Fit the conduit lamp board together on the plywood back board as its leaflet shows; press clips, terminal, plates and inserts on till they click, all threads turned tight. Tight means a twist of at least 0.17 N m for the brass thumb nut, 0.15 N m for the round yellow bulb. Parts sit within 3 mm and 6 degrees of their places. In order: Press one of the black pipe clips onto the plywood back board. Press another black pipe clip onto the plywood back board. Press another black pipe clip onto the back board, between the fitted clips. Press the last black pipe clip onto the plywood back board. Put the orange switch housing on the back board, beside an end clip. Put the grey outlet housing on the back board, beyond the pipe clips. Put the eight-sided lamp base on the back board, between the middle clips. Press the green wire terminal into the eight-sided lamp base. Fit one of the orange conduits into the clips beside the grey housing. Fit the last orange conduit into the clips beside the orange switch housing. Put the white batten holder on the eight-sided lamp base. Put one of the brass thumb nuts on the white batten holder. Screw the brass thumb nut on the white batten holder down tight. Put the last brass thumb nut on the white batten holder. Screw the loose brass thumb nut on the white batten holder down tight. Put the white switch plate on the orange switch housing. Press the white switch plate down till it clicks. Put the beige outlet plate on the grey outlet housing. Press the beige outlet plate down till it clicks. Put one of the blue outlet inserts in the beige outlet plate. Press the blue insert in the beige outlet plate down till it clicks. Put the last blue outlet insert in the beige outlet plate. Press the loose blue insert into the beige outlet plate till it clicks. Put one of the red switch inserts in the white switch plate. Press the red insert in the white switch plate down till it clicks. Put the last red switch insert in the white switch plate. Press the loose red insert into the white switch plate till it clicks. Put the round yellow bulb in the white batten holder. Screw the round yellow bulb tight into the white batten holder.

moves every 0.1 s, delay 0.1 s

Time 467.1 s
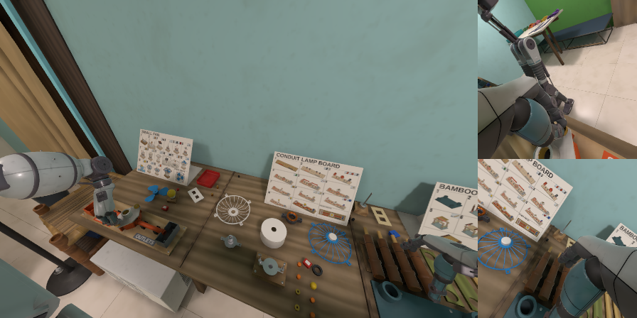C537 R639641300497600493534508594119t521486652i530630654m506630654e663549174 L360664356499600500433500574000t521448653i534437654m509437654e336550285

L498500497501442499500t500499500i499500500m501500500e483500450
L499499497501441498500
L500499497502441498500m500501500
L499501497502449499500t500499499i500501499m499500499
L500505498502471499500m499500499e495501469
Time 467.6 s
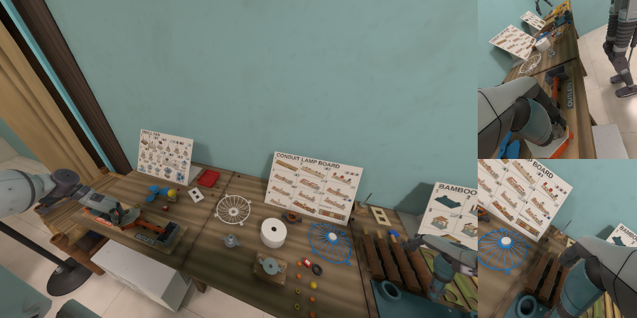C537 R639641301497600493534508594119t521486652i530630654m506630654e663550174 L360665355499600498401499485000t521449653i533436655m509436655e330550264

L500509500502498499500m500501499e500505497
L500507502501528499500t501498500i500501500
L499507502500550500500m500501500
L500507503500558501500
L499507502500559501500t501496499i500501500m500503500
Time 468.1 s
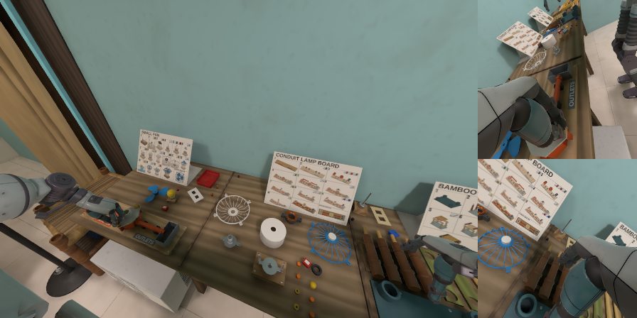C537 R639641300497600493534508594119t521486652i530630654m506630654e663549174 L360665355501600500400501499000t521450653i533438654m509436654e330550267

L499508502499560501500t501494498i500502500m500504499
L500508502499560502500
L500508503499559502500
L499506503499552502500t501496499i500499500m500500499
L499501503500530501500t501495499
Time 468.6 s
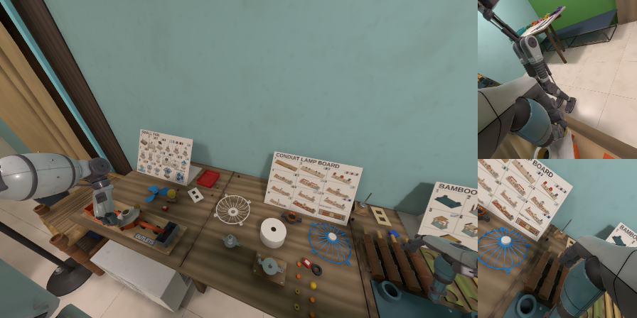C537 R639641300497600493534508594119t521486652i530630654m506630654e663549174 L360665355501600500454500589000t521450653i533439654m509438654e338551291

L499498502500503501500t501494498i499501499m500501499
L500498500500472500500t501493498i499503499m499503499
L500498498500451500500t501492497m499504498
L499499497500443500500t501491497i499504498
Re500502500 L499499497501442499500t501491497m500504498e484500457
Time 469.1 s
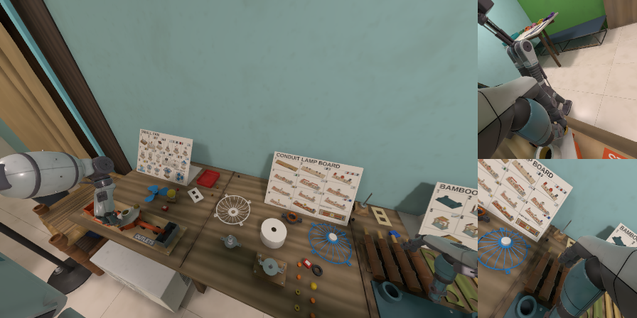C537 R639640300497600493534508594119t521486652i530630654m506630654e663549173 L360664355499600499434500575000t521448653i534437655m509437654e336550285

L498499497501441498500t501490497i499505498m500504498
L500500498502435498500t501494498i499503499m500503499
L498502495501439498500t500499500i500501500m500501500
L499500497502449498500t500500499i499500500m499500500e490499445
L500504498502471499500
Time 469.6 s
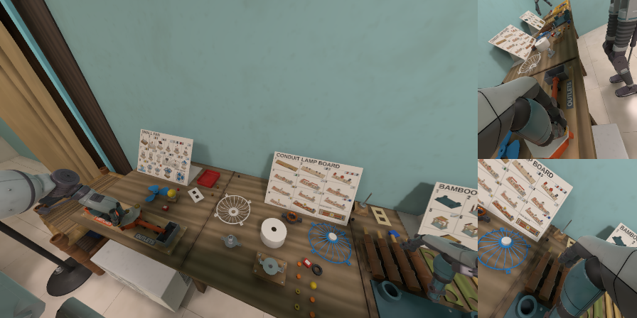C537 R639641301497600493534508594119t521486652i530630654m506630654e663550174 L360665355499600498403499476000t521449653i534437654m509437654e329550258

L501508500502498499500
L501509501501528500500i500501500
L500507502500550501500m501500500
L499507503500558501500
L498507502499559501500
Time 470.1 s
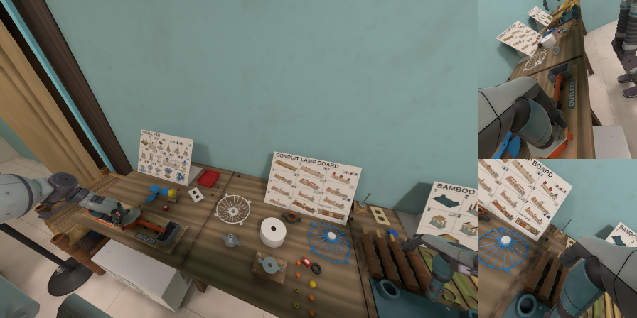C537 R639642301497600493534508594119t521486652i530630654m506630654e663551175 L360666356500600501401500510000t521451652i533439654m509437654e332551273

L499508502499559501500t501494499i500500499m500502499
L499508502499559501500t501493498i500501499
L499508503500559502500t501492498
L499506503499552502500t501491497i499503499m500503498
L499501502499530501500
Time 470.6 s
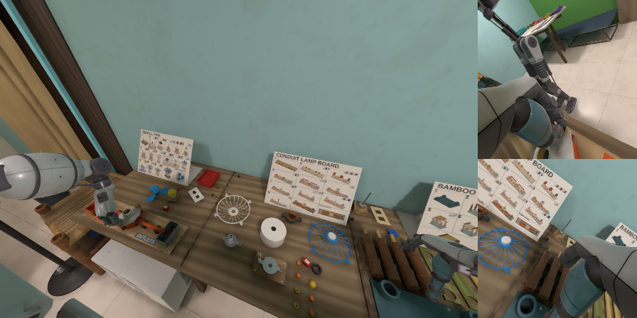C537 R639642301497600493534508594119t521486652i530630654m506630654e663551175 L360666356501600501454500589000t521449652i534437654m509437654e338551292

L499497502500510501500t501491497i499504499m499504498
L499497501t501490497i499505498
Lt501489497m499505498
Lt502488496i498505498
Lt502488496i498506498m500506497
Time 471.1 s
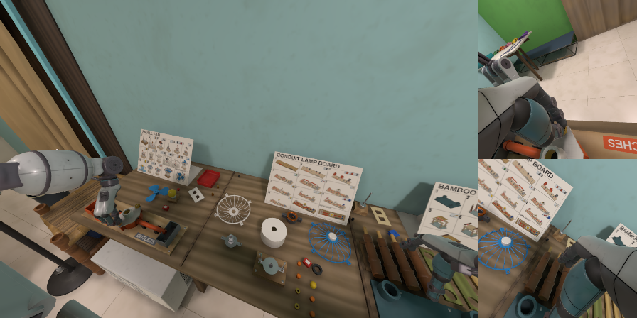C537 R639641301497600493534508594119t521486652i530630654m506630654e663550174 L360665357500600500479500598000t521448652i534437654m509437654e340551294

L500500500500493500500t502487495
L500500499500471500500
L499501498500451499500t501495498i499503499m499502499
L498501498500443499500t501501500i501500500m499500500e488500468
L498499498501442499500m499499500
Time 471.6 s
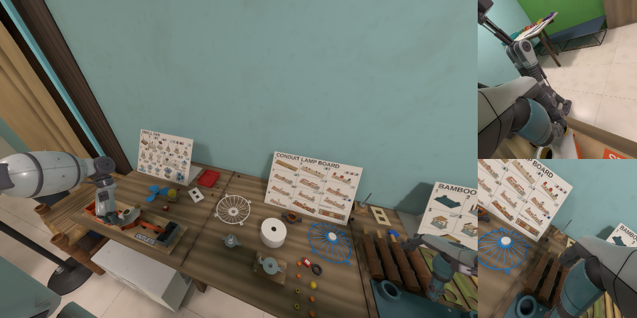C537 R639641301497600493534508594119t521486652i530630654m506630654e663550174 L360665356499600500434499575000t521448652i533437654m509437654e337551286

L499499497501441498500e483501449
L500498498502441498500i499500500e484501442
L499500497502441499500m500501500
L499500498502449499500e490499444
L500504498502471498500
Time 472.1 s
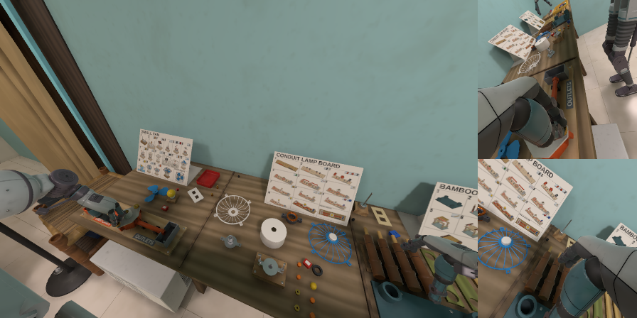C537 R639640300497600493534508594119t521486652i530630654m506630654e663549173 L360664354498600498403498475000t522449652i534436655m508436654e329549257

L501509500502498498500i500501499
L500510501501528500500
L499508502500550501500m501501499
L499507503499558501500
L499507503499559501500t501493498i500501500m500503499
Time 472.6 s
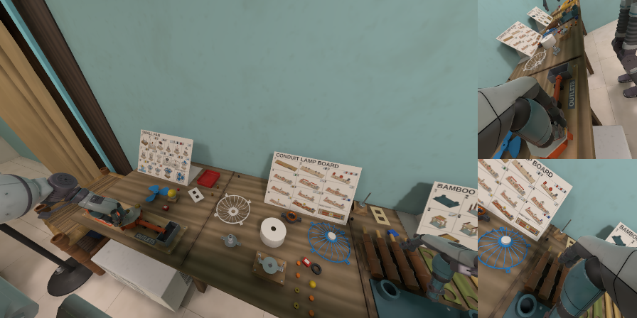C537 R639642301497600493534508594119t521486652i530630654m506630654e663550175 L360666356500600501400500499000t522450653i533438653m509437654e330552267

L500507503499559501500t501487496i499505499m499505498
L500507503499559501500t500492498i499504500m499504499
L500508503500559502500t500496499i499503500m500502499
L500506503500552502500t500495498i499501499m500501499
L500501503499530501500t501496498i499500499m500500499
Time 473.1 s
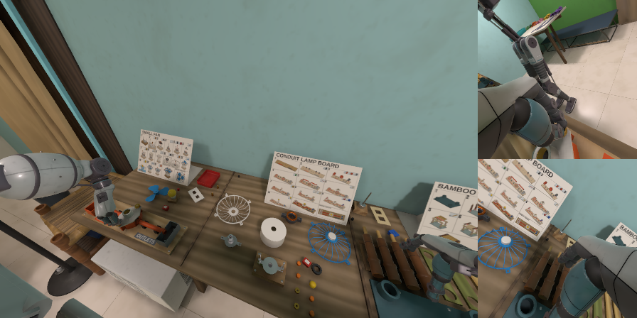C537 R639642301497600493534508594119t521486652i530630654m506630654e663550175 L360666356500600501463500593000t521450653i534438655m509438654e339551293

L500498503500505501500t501494498i499501499m500501499
L499497501500482500500t501492498i499503499m500503499
L499497498500467500500t501491498i499504499
L500499497500460500500t501491497i499505498m499504498
L500500498501452499500t501491497
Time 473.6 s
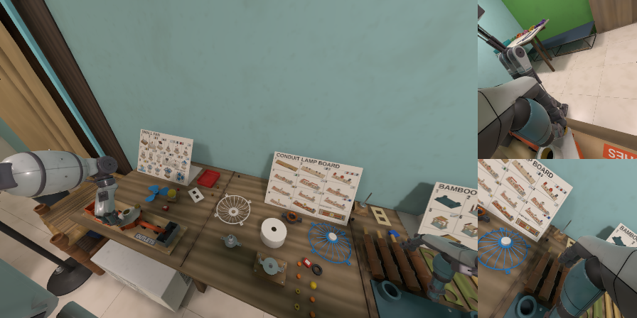C537 R639641301497600493534508594119t521486652i530630654m506630654e663550174 L360665356500600500454500589000t522448653i533437655m509437654e339551291

L499500499501444499500e485499460
L498499498501441499500t501493498i499503499m500503499
L498499497501442498500t500499500i500501500m501500500e484500443
L499497498502442498500t500500499i500501500
L500501497502448498500i500501500
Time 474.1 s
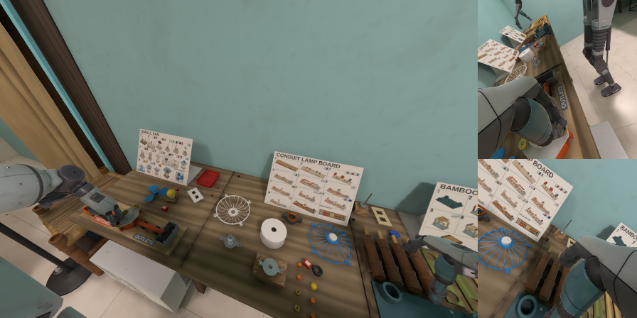C537 R639640300497600493534508594119t521486652i530630654m506630654e663549173 L360664355498600499400499507000t521448653i534436655m509437654e331550269

L499507496502470499500t500499499
L500508500502498499500m499500500
L500508502501529500500
L500508502500550500500i500499500
L499508503499558501500
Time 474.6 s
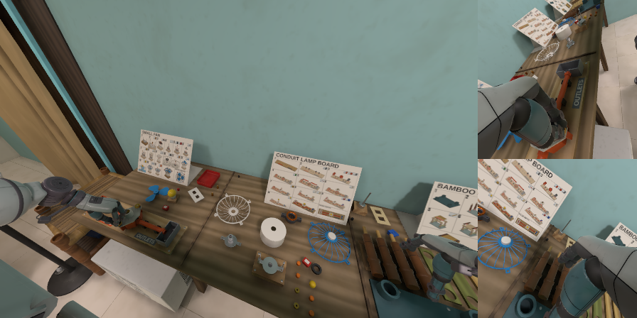C537 R639641301497600493534508594119t521486652i530630654m506630654e663550175 L360666356500600500402500478000t521450652i533439654m508437654e329550263

L499508503499559501500
L499508502500559501500t501495499i500500499m500502499
L499508503500559502500t501494499
L499508503500559502500t501492498i499502499m500503499
L500506503499552502500t501492498
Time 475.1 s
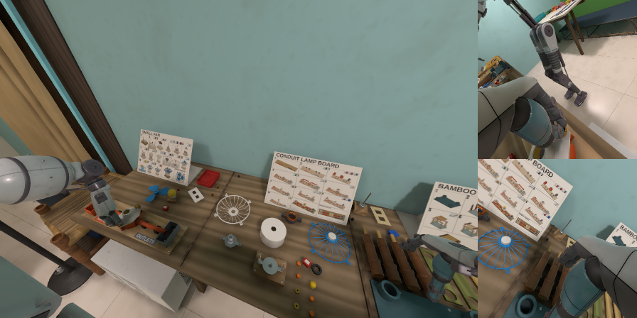C537 R639641301497600493534508594119t521486652i530630654m506630654e663550175 L360666356501600501444500583000t521449653i534436654m508437654e338551291

L500501503499530501500t501491497i499504499m500503498
L500498502500503501500t501491497i499505499m500504498
L499497500500472501500t501491497i499506498
L499498498500451500500t501490497m500505498
L499499497501443499500t501489496m499505497e488498468
